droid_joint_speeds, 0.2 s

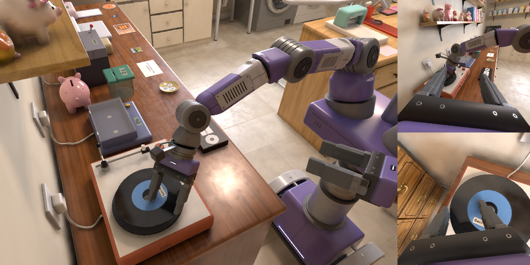R joints -11 74 -21 38 28 41 134, 748 -53 115, 50 34 -80, 56 -83 -1, 66. L joints 17 20 1 114 77 64 29, 490 116 326, 42 -89 -15, -89 -38 -24, 74. Torso joints 212. Camera 859 302 706, -35 -63 -69, -89 46 3

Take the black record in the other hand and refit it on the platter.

[0.18, -0.09, 0.27, -0.14, -0.02, 0.45, -0.66, 0.32, -0.22, 0.21, 0.04, -0.27, -0.08, -0.32, 0.29, 0.21, 0.000]
